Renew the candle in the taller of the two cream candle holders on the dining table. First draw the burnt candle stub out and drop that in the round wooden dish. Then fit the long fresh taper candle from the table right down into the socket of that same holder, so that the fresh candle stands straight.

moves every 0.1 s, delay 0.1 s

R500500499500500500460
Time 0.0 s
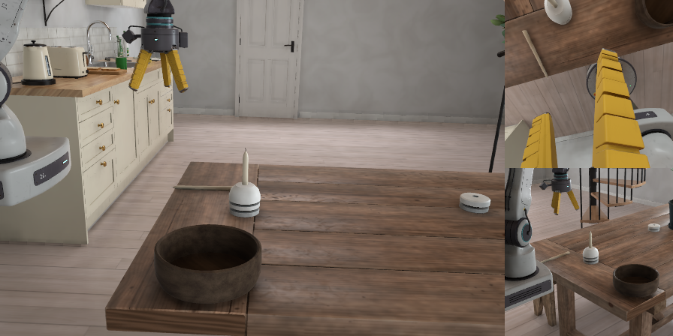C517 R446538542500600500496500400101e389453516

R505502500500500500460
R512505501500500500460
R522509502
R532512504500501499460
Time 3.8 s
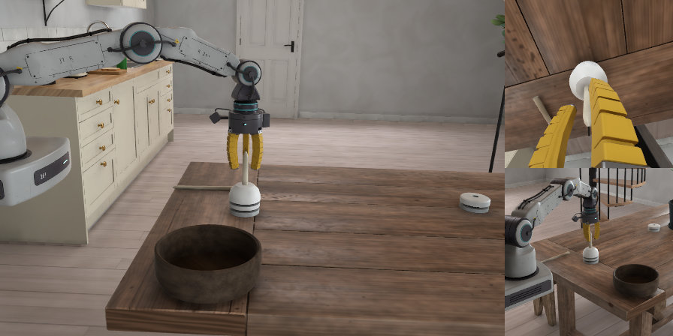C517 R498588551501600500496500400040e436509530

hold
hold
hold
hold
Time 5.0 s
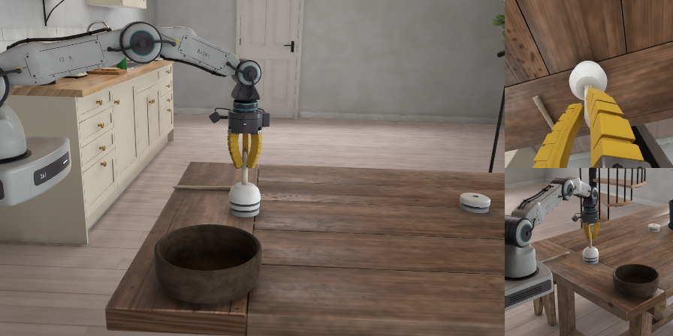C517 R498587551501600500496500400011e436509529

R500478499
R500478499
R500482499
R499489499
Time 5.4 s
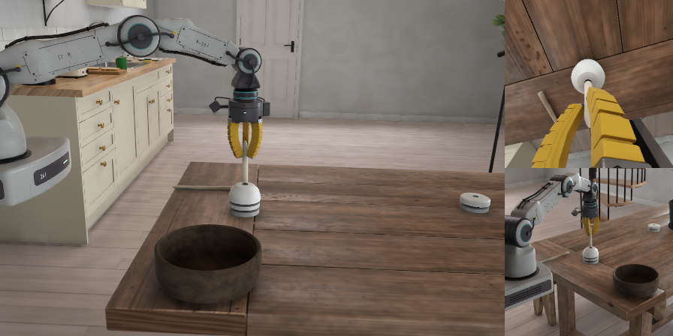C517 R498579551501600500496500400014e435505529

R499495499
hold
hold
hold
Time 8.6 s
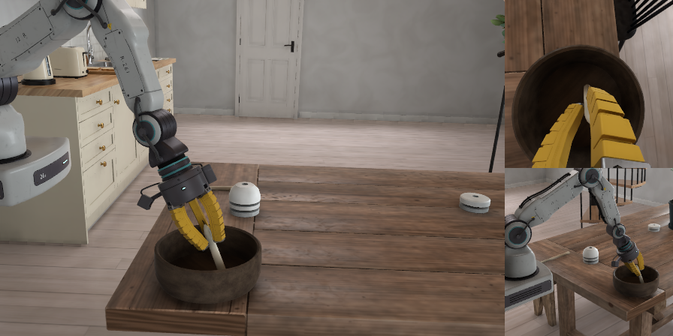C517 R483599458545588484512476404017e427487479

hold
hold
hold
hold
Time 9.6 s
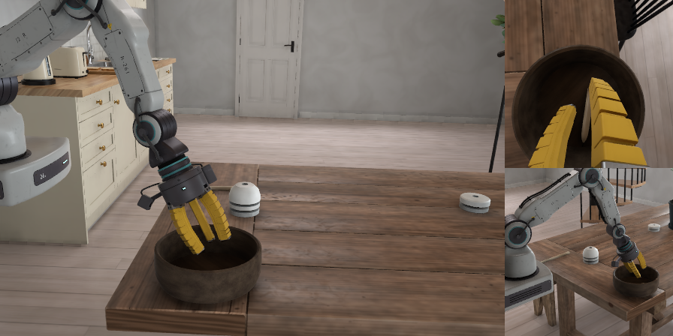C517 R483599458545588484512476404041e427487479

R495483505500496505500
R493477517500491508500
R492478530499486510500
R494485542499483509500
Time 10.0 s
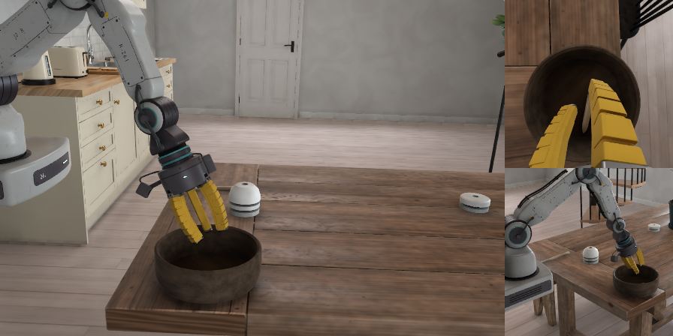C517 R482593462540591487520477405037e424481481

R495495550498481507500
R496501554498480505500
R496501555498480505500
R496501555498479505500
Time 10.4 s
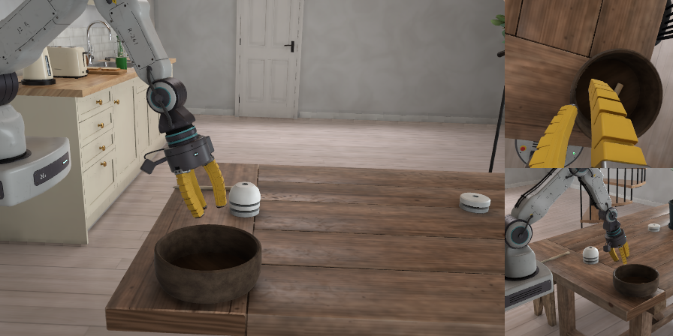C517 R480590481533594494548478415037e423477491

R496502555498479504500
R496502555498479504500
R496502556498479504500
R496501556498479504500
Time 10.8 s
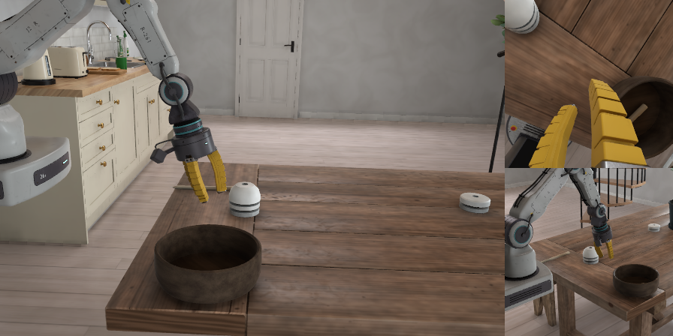C517 R478590504528596500573479434037e424477503

R496501555498479504500
R496501555498479504500
R496502555498479504500
R496502554497480504500
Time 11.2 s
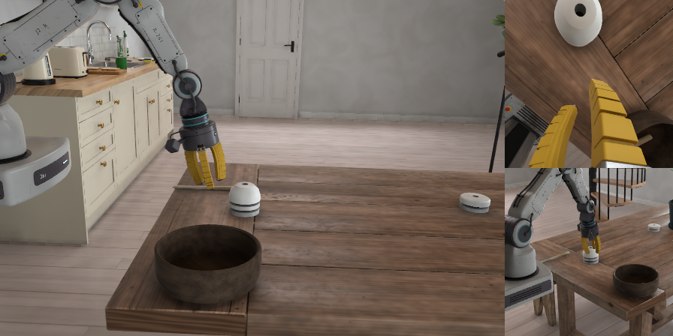C517 R477591527521598504590482461037e424479516

R496501554498480503500
R495501554498480503500
R495501554497480503500
R495502553497480503500
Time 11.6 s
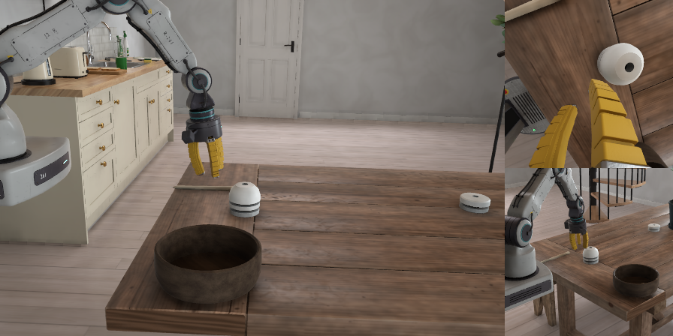C517 R476592551514599506599487490037e424484529

R495502553497481503500
R496505552497481503500
R496510551497482503500
R496519547497483503500
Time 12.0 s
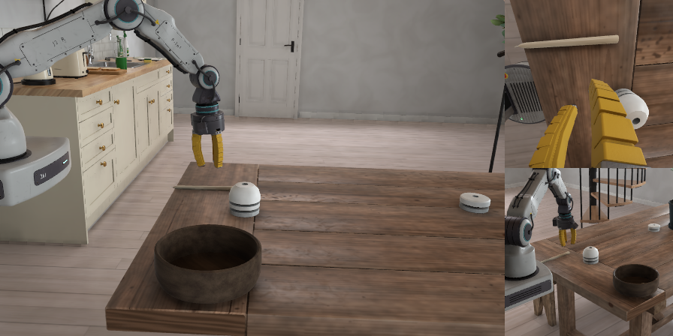C517 R474593573507600504598492520037e424493542

R496528540498484503500
R498535527498487502500
R499536514499491502500
R500530505499495501500
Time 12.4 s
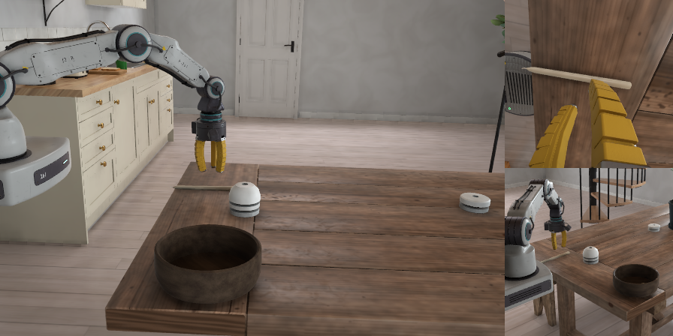C517 R473604591501600501591499542037e425514553

R501520501
R501509499500499500500
hold
hold
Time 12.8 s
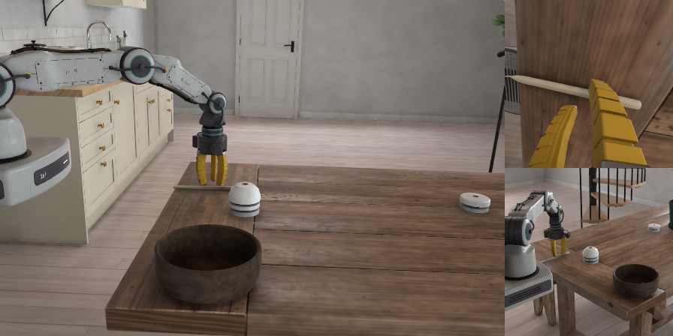C517 R473614592500600500589501547037e426525555

hold
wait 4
R500500498
R501503498
R501505498501500499490
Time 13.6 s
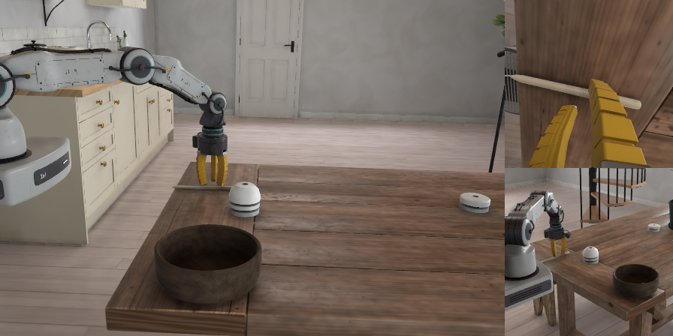C517 R473614592500600500588500547037e426524555

R500506498
R500505499500500500500
R500505499
R499505499
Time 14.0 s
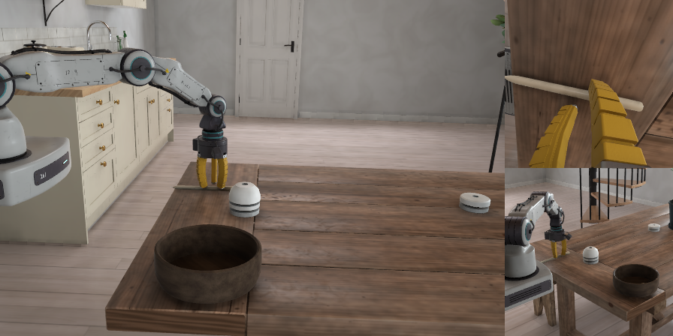C517 R474616592500600500588500547034e426526555

R499505499
R499506499
R500505500
R500505499
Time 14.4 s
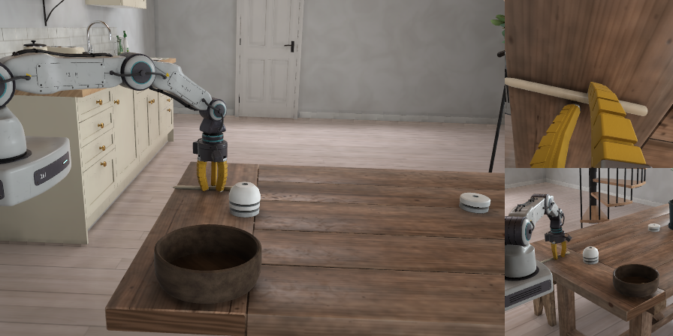C517 R473619591500600500588500547029e426528555

R500505499
R500505499
R500499499500500500497
hold
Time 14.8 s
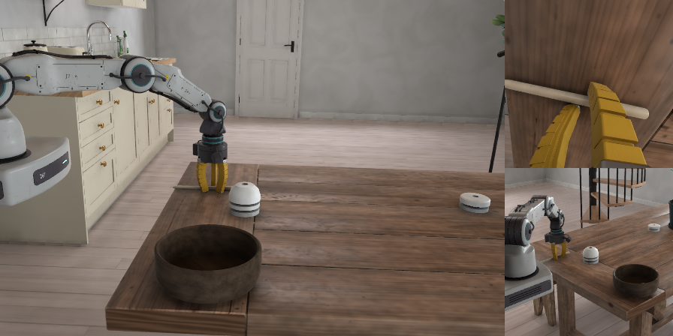C517 R473619592500600500588500547029e426530555

hold
hold
hold
hold
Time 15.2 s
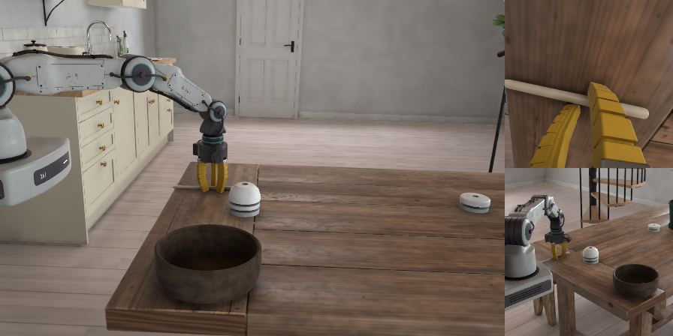C517 R473619592500600500588500547028e426529555

R500500499500500500472
hold
hold
hold
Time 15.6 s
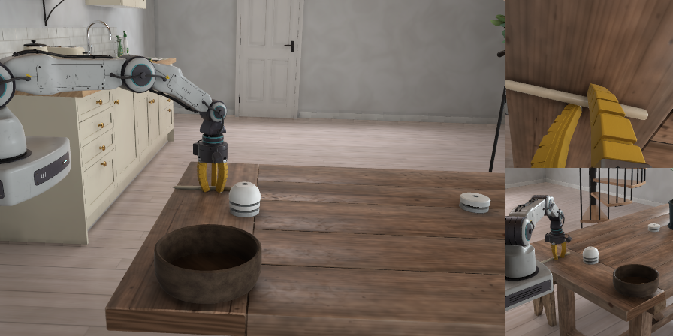C517 R474619592500600500589500547023e426529555

hold
hold
hold
hold
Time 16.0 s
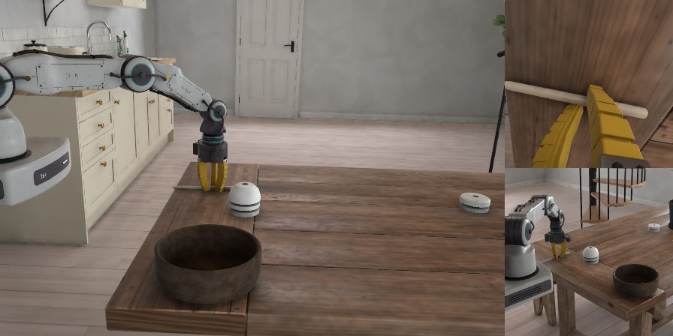C517 R474619592500600500588500547018e426529555

hold
hold
R500493499502504498500
R500482499503508496500
R500467499506513494500
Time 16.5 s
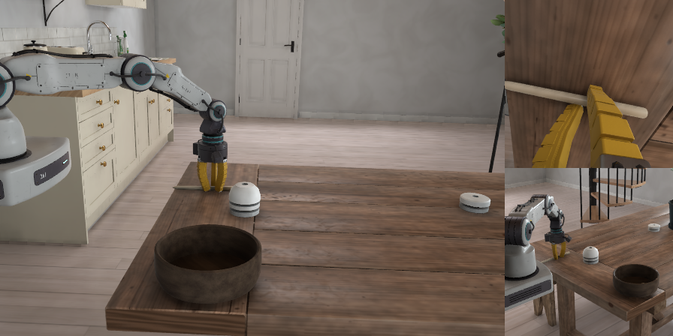C517 R474618592501600501589498545018e426527555

R500457498508517493500
R502455496510521491500
R504460493512524491500
R505468491513525492500
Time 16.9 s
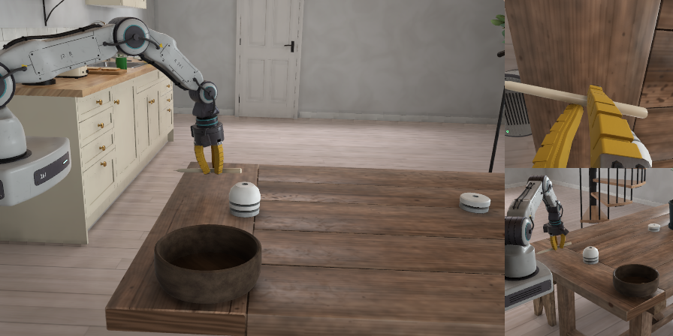C517 R474602591514598510597484521017e423504552

R506474489514524493500
R508480488515524493500
R509483486516524493500
R509487485517523494500
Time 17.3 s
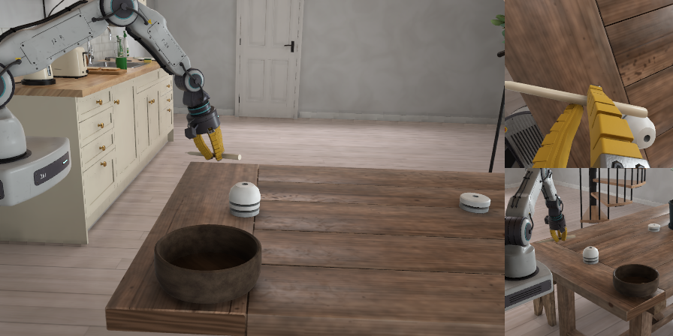C517 R477591587531592522594473481017e419488545

R509489484518523494500
R510491484518523495500
R510491484519522495500
R510491484520521495500
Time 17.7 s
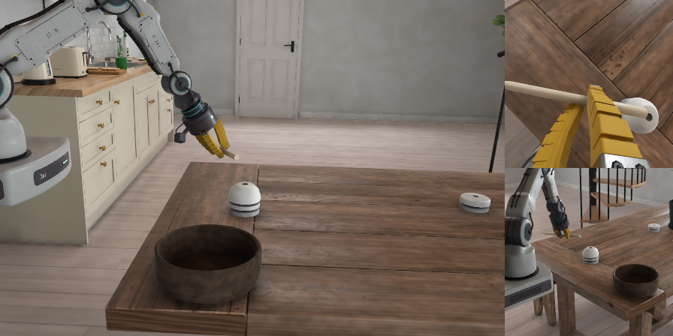C517 R480586581548582531578475443017e417483541

R510491483521521495500
R510491483522520496500
R510491483522519496500
R510490483523518495500
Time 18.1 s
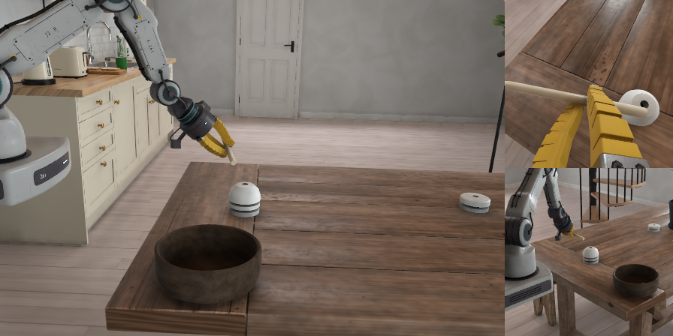C517 R484582575564567536555492417017e419482537

R510491483524517495500
R510491483525516496500
R511491483525515496500
R510490483526514495500
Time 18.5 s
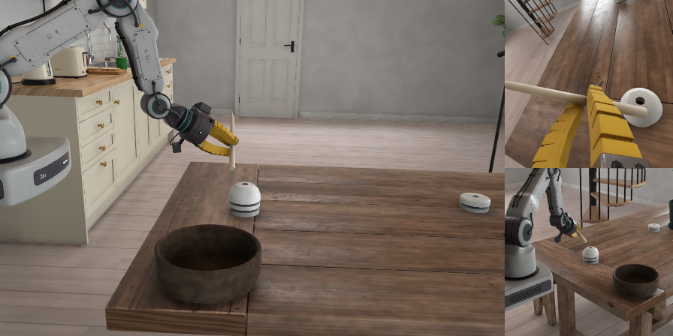C517 R488578568578549539533521408017e423485535

R510490483527513495500
R510490482527511495500
R510491482527510495500
R510491482528509495500
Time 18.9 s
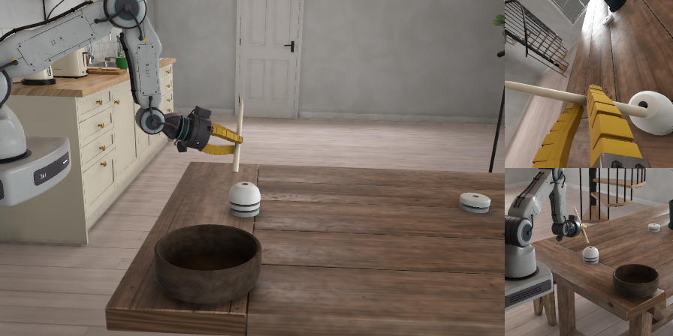C517 R492574561588528538518554418017e428492533

R509491482528507494500
R509498483526506494500
R508506485523504495500
R505512490514502497500
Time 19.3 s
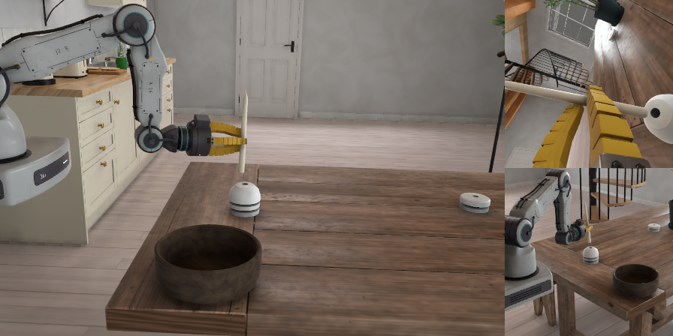C517 R496572554593506535516581443017e433502531

R501514495506501498500
R500509498
hold
R500500499
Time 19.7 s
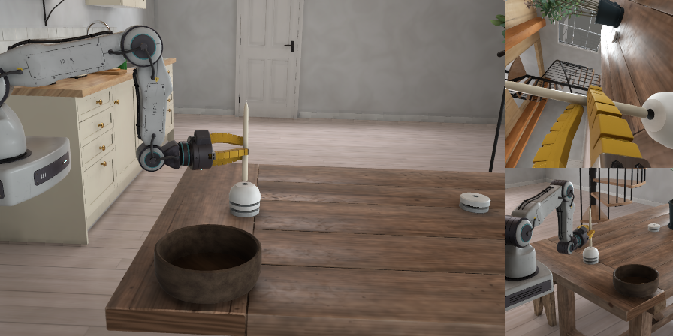C517 R497577552594498533518587454017e437511530

hold
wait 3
R500501500
R500503500
R500505500
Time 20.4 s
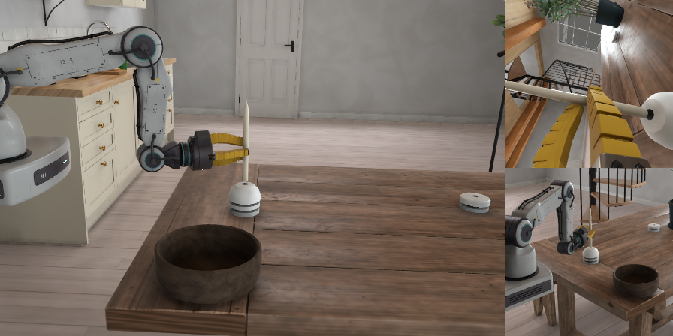C517 R497577552594499533518587454017e437511530

R499505500
R499505499
R500505499
R500505499
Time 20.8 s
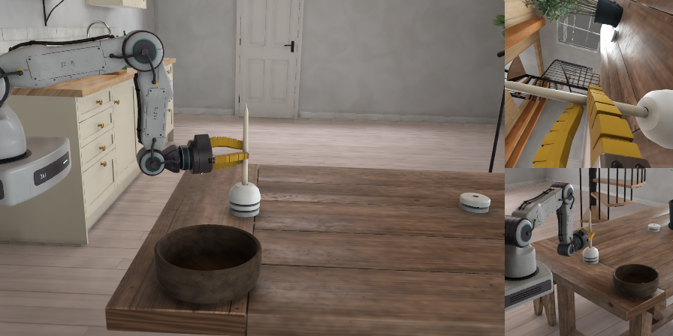C517 R497580552594499534518587454017e437514531

R500505499
R500505499
R500505499
R499505499
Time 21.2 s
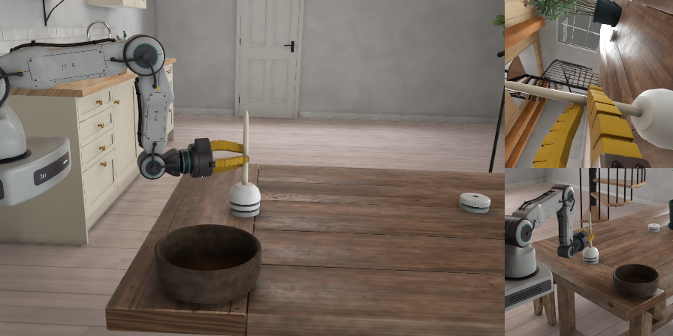C517 R497582552594499534518587454017e437516531

R499505499
R500505499
R500505499
R500505499
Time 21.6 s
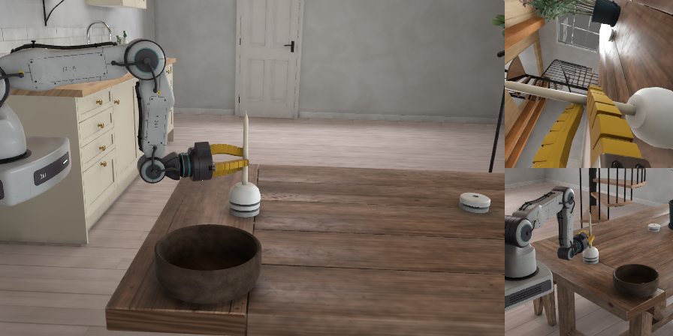C517 R497584552594499534518587454017e438519531

R500503499
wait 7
R499500499500500500526
hold
hold
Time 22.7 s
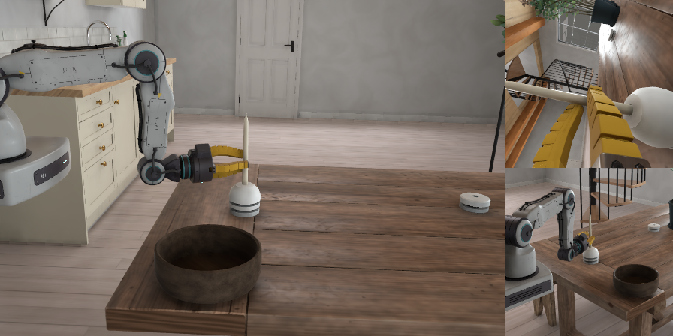C517 R497585552594498534518587454017e438520531

hold
hold
hold
R498498498500500501500
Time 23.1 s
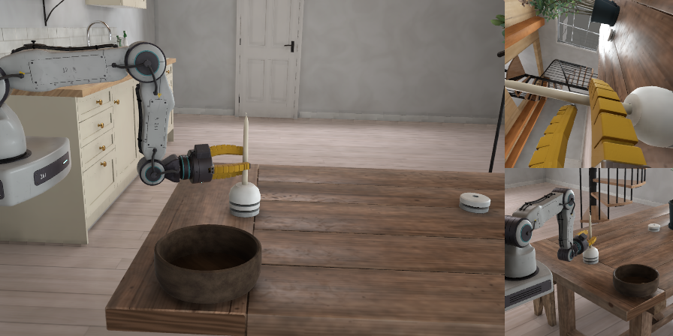C517 R497586552594499534518587454042e438520531

R492496496500500503500
R484493493499500504500
R474490489497500506500
R467489487497500508500
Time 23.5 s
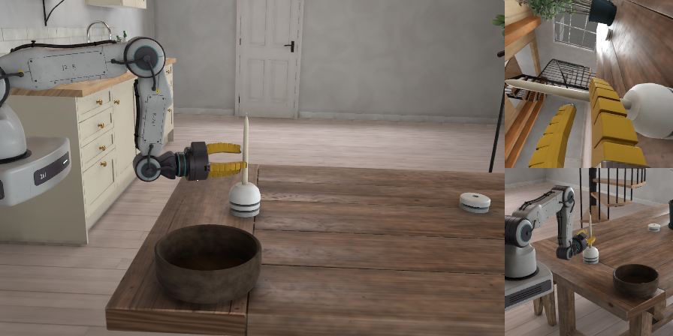C517 R494584551594502534515587454042e438516531

R466488487497500509500
R470490488497500508524
R478492490498500505500
R486495493499500503500
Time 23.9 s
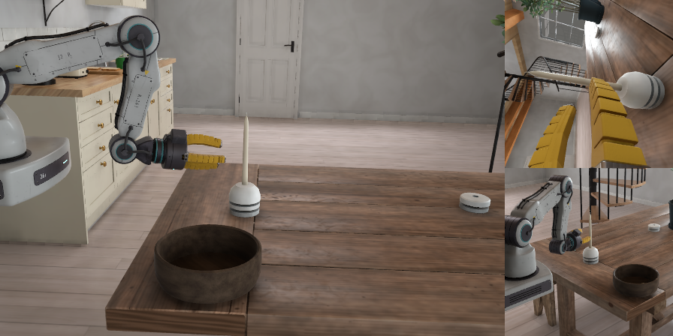C517 R480580546593516533504586449042e435505530

R494498497
hold
R500500499
hold
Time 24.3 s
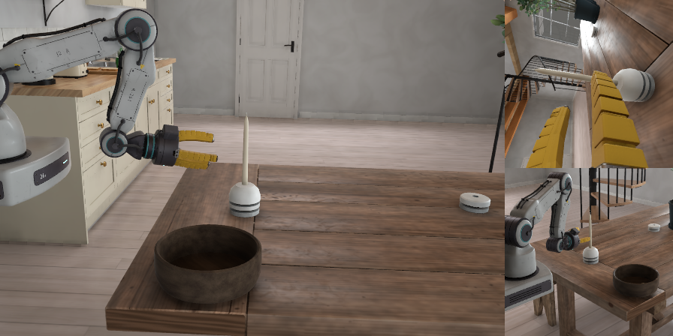C517 R476578545593518533501586448064e434502530

hold
hold
hold
hold
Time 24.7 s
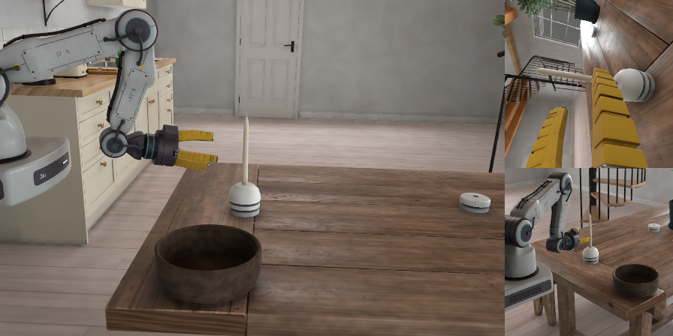C517 R476578545593518533501586448067e434503530

hold
R500499499
hold
hold
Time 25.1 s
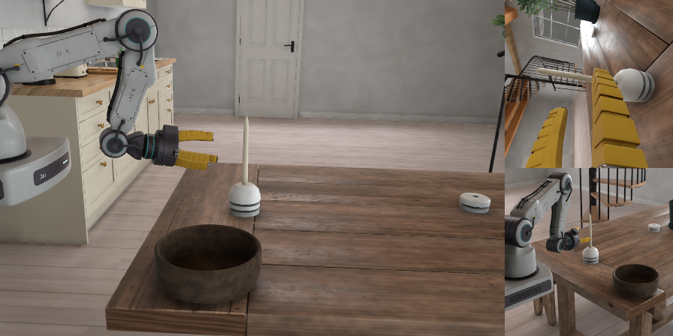C517 R476578545593518533501586448067e434503530

done
